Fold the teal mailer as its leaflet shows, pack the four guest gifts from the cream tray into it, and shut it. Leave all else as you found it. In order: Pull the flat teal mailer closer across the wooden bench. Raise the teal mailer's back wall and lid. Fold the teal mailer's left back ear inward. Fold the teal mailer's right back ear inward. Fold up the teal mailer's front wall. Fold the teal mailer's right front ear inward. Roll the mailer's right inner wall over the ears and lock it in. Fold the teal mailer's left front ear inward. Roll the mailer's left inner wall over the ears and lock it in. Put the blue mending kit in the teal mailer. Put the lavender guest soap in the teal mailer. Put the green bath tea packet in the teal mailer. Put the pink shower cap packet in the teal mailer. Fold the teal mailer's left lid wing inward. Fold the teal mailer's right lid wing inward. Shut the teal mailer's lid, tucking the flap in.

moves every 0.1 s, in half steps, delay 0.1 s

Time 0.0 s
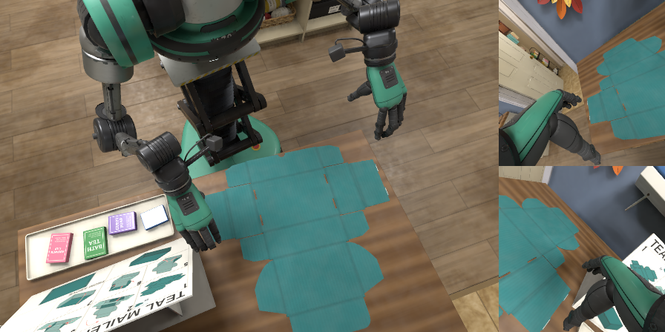C569 R475669284500600499547499412096t515488623i521606624m504606625r487607622l472604602e410675344 L572650343501600500452500588096t515512623i521394624m504394625r487393622l472396602e586652429

hold
B499503497
B495512490
B491523480
B487534471
B485541465
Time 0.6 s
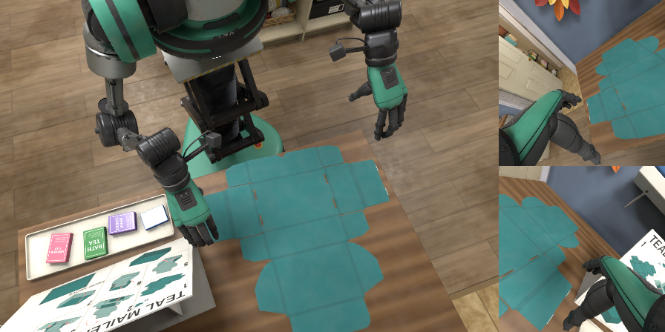C569 R474670288501600500544500410096t515488623i521606624m504606625r487607622l472604602e411675349 L573650344501600500455500589096t515512623i521394624m504394625r487393622l472396602e589652429

L504500505 B484544462
B485541464
B487535469
B490526477
B495514487
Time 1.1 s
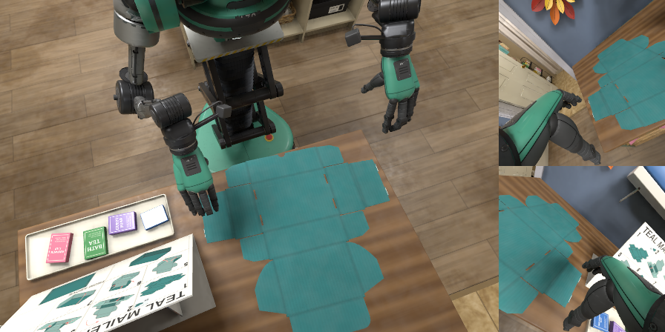C569 R475669305500600499533499405096t515488623i521606624m504606625r487607622l472604602e419675372 L580650349500600500466500594096t515512623i521394624m504394625r487393622l472396602e605652430

hold
hold
hold
hold
hold
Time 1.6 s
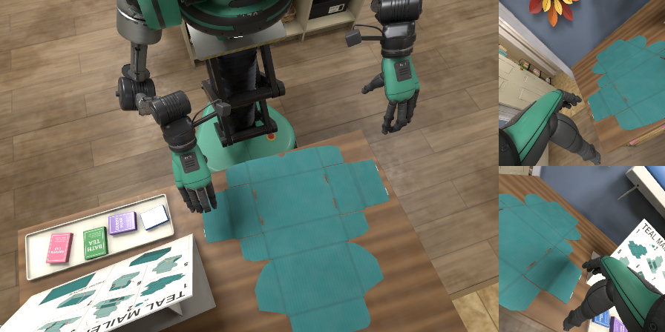C569 R474670306500600499531499405096t515488623i521606624m504606625r487607622l472604602e420675376 L579650348501600500468500595096t515512623i521394624m504394625r487393622l472396602e608652430

hold
hold
hold
R509514482503502501500t500503501i500497501m500497500r500497500l500498501 L504528465503502501500t500497501i500503501m500503500r500503500l500502501
R522526463505504502500t500505501i500495501m500495500r500495500l500497502 L509560430505504502500t500496501i500505501m500505500r500505500l500503502
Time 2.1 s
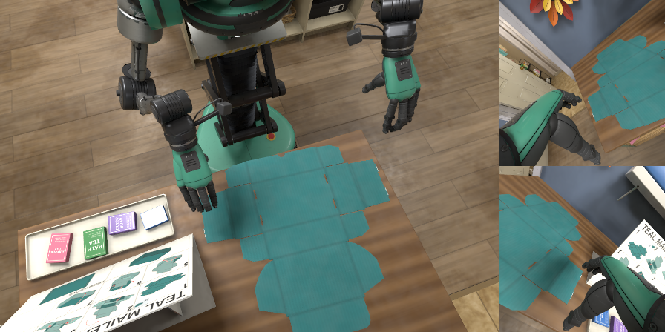C569 R474669306500600499531499405096t515488623i521606624m504606625r487607622l472604602e420675376 L580650348501600500468500595096t515512623i521394624m504394625r487393622l472396602e608652430

R534540444510506502500m500495500r500495500 L514590398508506503500t500495501m500505500r500505500
R536544436510506502500t500504501i500496500m500496500r500496500 L514600385508508503500t500496501i500504500m500504500r500504500
R538546436510508502500t500506501i500497500m500499500l500498501 L514604380508508503500t500494501i500503500m500501500l500502501
R536544441510508502500t500501500i500499500m500498500 L513602383508508503500t500499500i500501500m500502500
R533540447508506503500 L513592397507508501500m500501500
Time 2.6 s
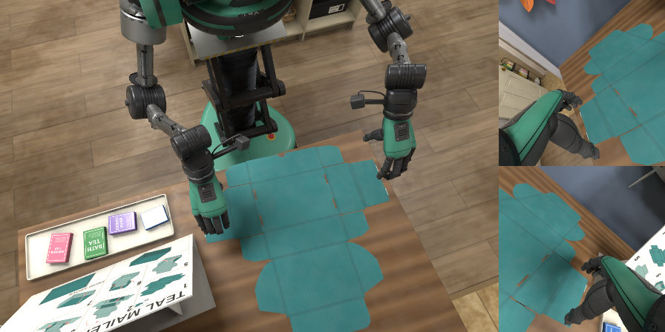C569 R483680292498600508526508404089t515496625i521598625m504601625r488600622l472600604e428673368 L583672323498600508474491596089t515505625i521402625m504400625r488400622l472400604e602656419

R526534457505504502500 L511576415505506502500
R516520473 L507544450
R506506490500502500500 L502518481
hold
hold
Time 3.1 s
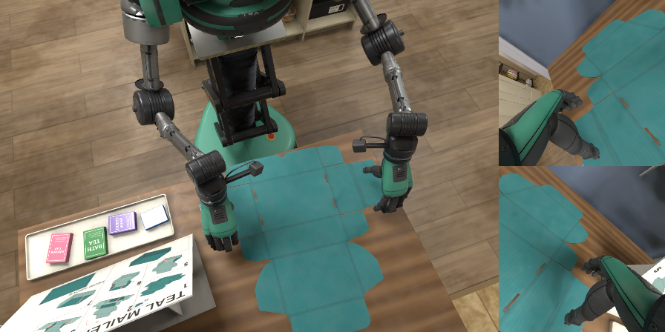C569 R487685285497599512523512403090t515494624i521599625m504599625r488600622l472600605e435671363 L585685308497599512477487597090t515506624i521401625m504400625r488400622l472400605e595657407

hold
R497518499 L501520497
R496536497 L500538496
R496542500 L499544498
R498532501 L497534499
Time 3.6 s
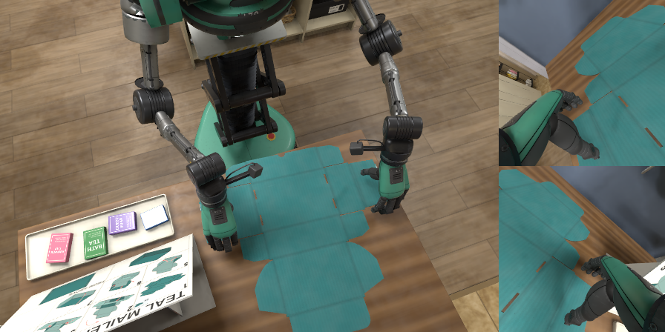C569 R487690285497599512523512403090t515494624i521599625m504599625r488600622l472600605e434672364 L586690308497599512477488597090t515506624i521401625m504400625r488400622l472400605e594658408

R498524501 L498524501
R500518500 L500518500
R500510500
L500504500
hold
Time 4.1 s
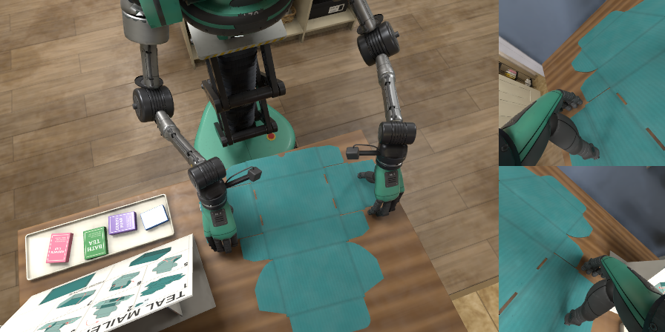C569 R487694285497599511523512403090t515494624i521599625m504599625r488600622l472600605e434673366 L585695308497599512477488597090t515506624i521401625m504401625r488400622l472400605e593659409

hold
R498502510m500501500 L497502512
R495502522 L495500522
R493502532 L492500535
R490502536502498499500m500498501 L489500543
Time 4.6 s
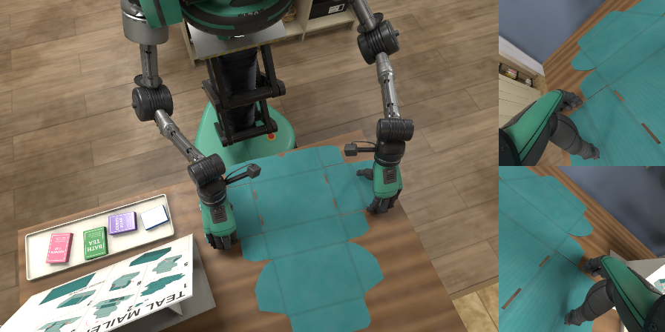C569 R486694287497599511523511403091t515494624i521599625m504601625r488600622l472600605e433674367 L585695311497599511477488597090t515506624i521401625m504400625r488400622l472400605e594660411

R487502539502496499500 L486500551502496499500m500501500
R486502542 L484500556
R486502544503496501500m500497501 L482500561501494502500
R486502546503494501500 L483500563501494502500
R486502544503494501500 L482500561503494501500
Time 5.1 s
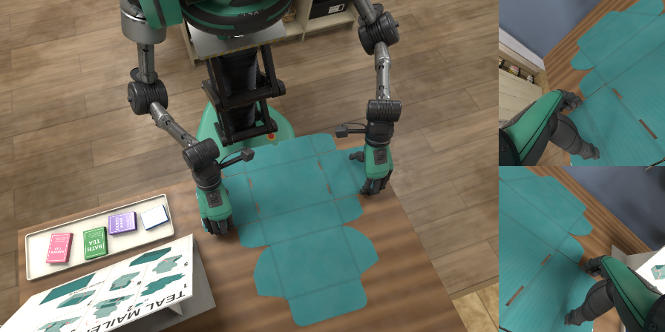C569 R483694297497599511526511404091t515494624i521599625m504601625r488600622l472600605e428676374 L581695324497599511474489596090t515506624i521400625m504400625r488400622l472400605e597662421

R485502543503494501500m501497500 L481500558503494501500
R487502537503494501500m501497500 L484500552
R489502534 L486500546500496500500
R491502528503496501500 L489500538
R493502523m500498500 L490500531502498499500e510492522
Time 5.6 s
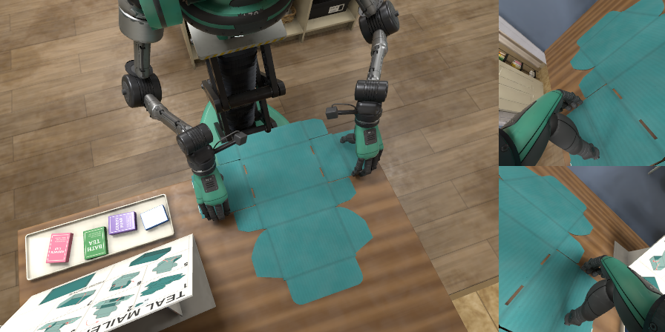C569 R480694306496599511530511405090t515494624i521599625m505599625r488600622l472600605e422677381 L577695337496599511470489595090t515506624i521400625m504401625r488400622l472400605e599663433

R496502515 L495500518503498501500
Rm499498500
hold
L500500500500500500500
hold
Rm500499500 Li500501501
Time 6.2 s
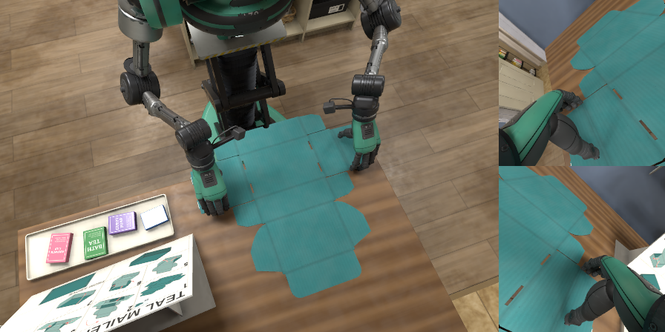C569 R480695309496599511531512406090t515494624i521599625m504598625r488600622l472600605e421678383 L576695340496599512469488594090t515506624i521401625m504401625r488400622l472400605e601662436

R498496501500500500500 L500494500
R497480499m500500501e499480503 L499480498e489492501
R499460498e501460502 L499460498i500501500e479478503
R501442497m500501500e504446503 L500444500e478464504
R501444502e504448503 L499444503i500499499e480462505
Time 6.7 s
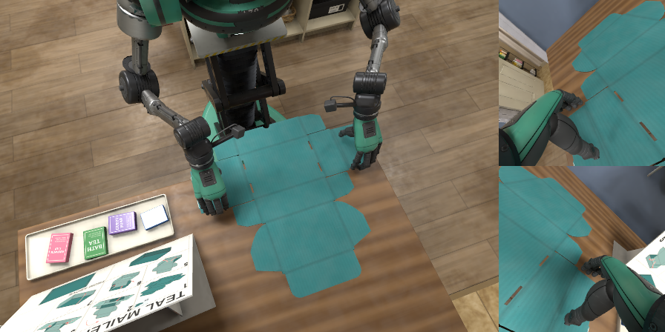C569 R480690308496599511531511406090t515494624i521599625m504598626r488600622l472600605e420674383 L576691340496599511469488594090t515506624i521402626m504401625r488400622l472400605e599660436

R501446502e504450503 L500446500e481462502
R500456500m500501500e503450505 L500458500e482464504
R500474500e501454511 L500474500e480466509
Le484484508
hold
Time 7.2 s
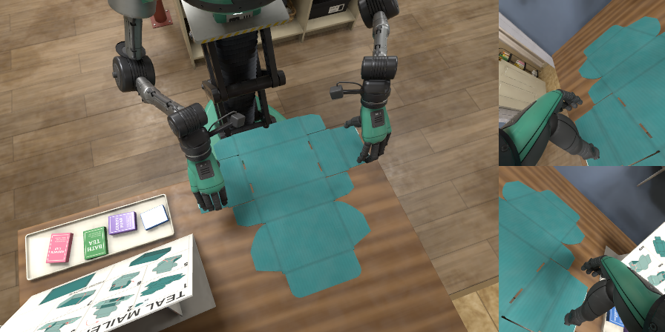C569 R480679308496599511531512406090t515494624i521599625m504599625r488600622l472600605e421661384 L576679340496599512469488594090t515506624i521401625m504401625r488400622l472400605e594650437

hold
hold
hold
R504498505500498500500t500501500i500499500l500502499 L500496496t500499500i500501500m500501500l500498499
R532506525497490499500t500507500i500493500m500494500r500494500l500498501 L502484472505500502500t500494500i500507500m500507500r500506500l500502501
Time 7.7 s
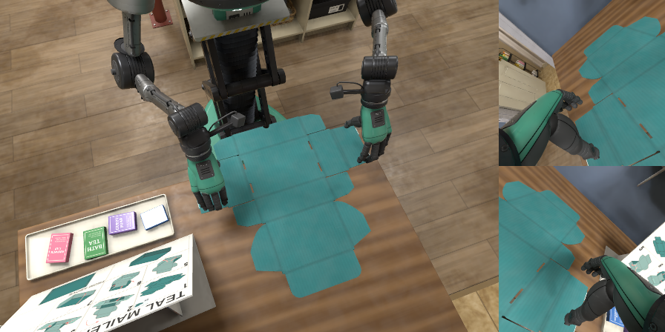C569 R480679309496599511531512406090t515494624i521599625m504599625r488600622l472600605e421660385 L576679340496599512469488594090t515506624i521401625m504401625r488400622l472400605e593650437

R564514547494482496500t500512500i500488500m500489500r500489500l501493503 L504470443511500504500t500488500i500512500m500512500r500512500l501507503
R591524567493474494500t500512500i500488500m500488500r500488500 L506458415515500504500t500488500i500512500m500512500r500512500
R607526578493470494500t500512500i500488500m500488500r500488500l501493503 L505454403517500503500t499489500i500511500m500511500r500512500l500507503
R612526582491468495500t500512500i500489500m500488500r500488500l500492502 L505448398517500503500t500495500i500503500m500502500l500508502
R609524581490468494500t500504500i500498500m500499500r500494500l500489502 L504448401516500506500t500484499i500509500m500505500l500509502
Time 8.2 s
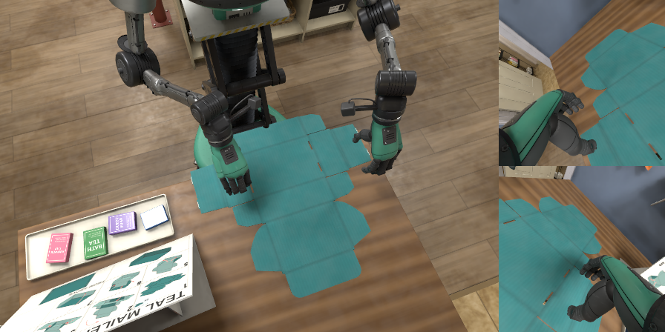C569 R496683321497600506546507412064t515508624i521585625m504587625r488587622l473593608e424663390 L577672326493597521469478592064t515493624i521414625m504414625r488413622l473407608e590647417

R597522574492472493500t501515498i500493499m500497499r500495500l500489501 L504454414513500505500t500497500i500502500m500502500
R579520560493478494500t500501500i500497500m500496500r500497500l500497500 L503462430511500504500t500491500i500506500m500504500
R546510536496486497500t500502500m500495500l500497500 L503478459t500505500i500498500m500501500
R518504514t499499500m500500501
Rt499499500m500499500
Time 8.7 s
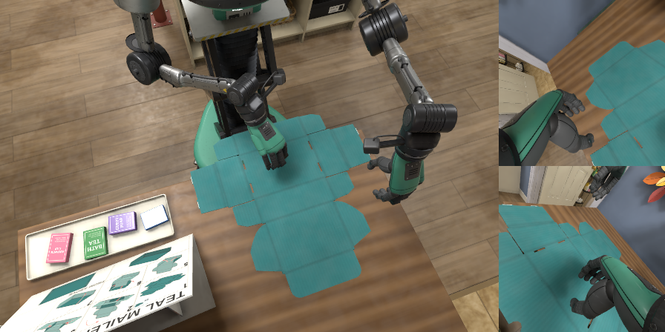C569 R517688337500600500564499424045t516518624i521577625m504578625r488578622l473582609e430665395 L578662307489594532471466589048t515483625i521421625m504419625r488417622l473415609e583633394

hold
L500498500500500500500
Rm500499500
R500498500
R500508500 L499488485
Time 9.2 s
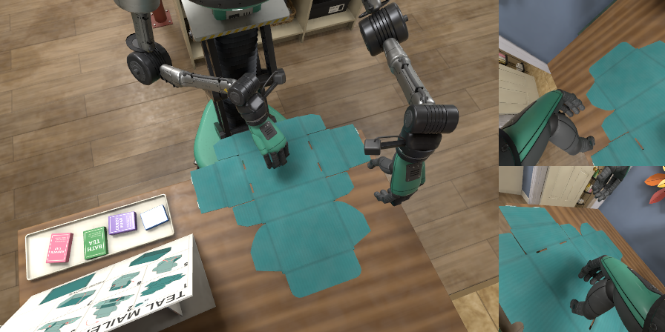C569 R518688337501600500565499424045t515517624i521577625m504578625r488578622l473580610e430665394 L578662307489594532471466589054t515488624i521418625m504419625r488417622l473415609e582633394

R500524500 L497466457
R498536501 L494450436
R498536501 L493452433
R498528501495500498500 L493466443
R500516504484500494500 L495484461
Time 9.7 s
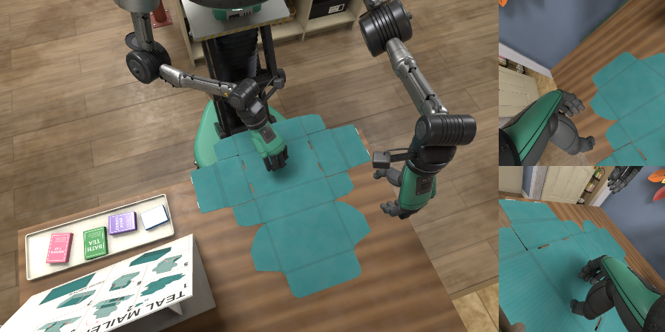C569 R518694337501600500565500424045t515517624i521577625m504577625r488578622l473580610e429665396 L577654296489594533471466589055t515488624i521418625m504418625r488417622l473415609e577623384

R499508507472500491500 L494496474
R496510511462500489500 L495500480
R495512509456502487500t501501500 L497498484
R495514509458502486500 L499500489
R494514507458500486500i500501500 L501502493
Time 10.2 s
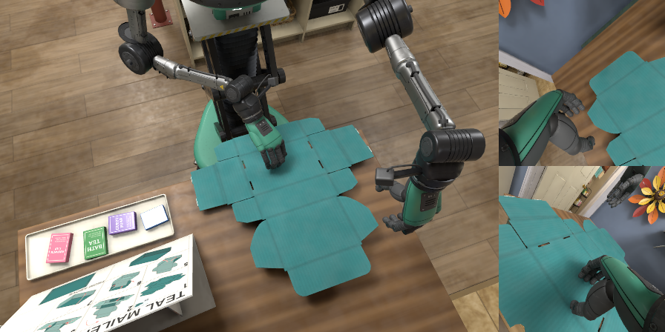C569 R518695338509597476564476427046t514516624i521576625m504577625r488578622l473580610e422665405 L576652289489594532471466589055t515488624i521418625m504418625r488417622l473415609e572614378

R495516504459500488500t502502501 L501502493
R495516503462500489500 L501500493
R496516502466502489500t502503501 L502500495
R497516499475500494500
R500514496488500497500
